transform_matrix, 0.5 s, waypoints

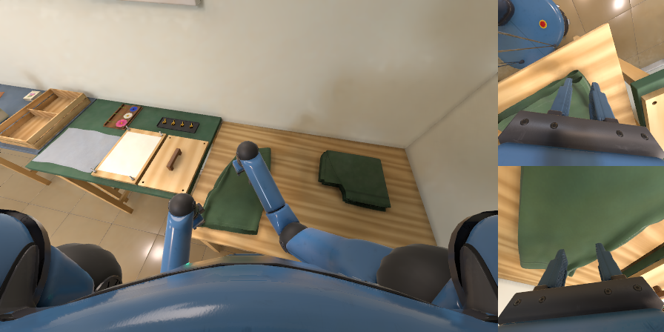R 525 25 926, 26 8 -96, -47 88 -5, 50. L 304 219 884, 8 6 -100, 75 66 10, 31. Base. Head 0 57. Camera 100 0 1624, 54 0 -84, 0 -100 0
right matrix: -0.842 -0.475 0.258 0.525 -0.470 0.879 0.085 0.025 -0.267 -0.050 -0.963 0.926; gripper: 0.050
left matrix: -0.660 0.748 0.077 0.304 0.752 0.657 0.057 0.219 -0.008 0.096 -0.995 0.884; gripper: 0.031
base: 0.000 0.000 0.000
head: 0.002 1.001

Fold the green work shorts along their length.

right matrix: -0.622 -0.760 0.190 0.424 -0.765 0.641 0.058 0.008 -0.166 -0.109 -0.980 0.918; gripper: 0.055
left matrix: -0.370 0.925 0.084 0.308 0.929 0.369 0.030 0.204 -0.004 0.089 -0.996 0.885; gripper: 0.043
